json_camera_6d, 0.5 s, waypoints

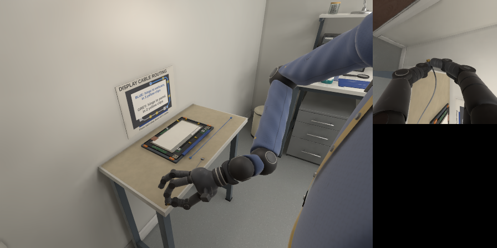R -61 250 660, -88 42 23, -47 -86 -19, 13, tips 0 -16 179, 15 -1 168, -15 40 178. Base. Camera 1468, -5 -85 -52
{"arm": {"position": [-0.061, 0.250, 0.660], "rotation": [-0.117, 0.272, -0.955, -0.467, -0.864, -0.189], "gripper": 0.013, "thumb": [0.000, -0.016, 0.179], "index": [0.015, -0.001, 0.168], "middle": [-0.015, 0.040, 0.178]}, "base": [0.000, 0.000, 0.000]}

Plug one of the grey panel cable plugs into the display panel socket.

{"arm": {"position": [-0.022, 0.195, 0.653], "rotation": [0.129, 0.438, -0.890, -0.619, -0.665, -0.418], "gripper": 0.000, "thumb": [0.000, -0.009, 0.177], "index": [0.015, -0.010, 0.166], "middle": [-0.015, 0.040, 0.178]}, "base": [0.000, 0.000, 0.000]}
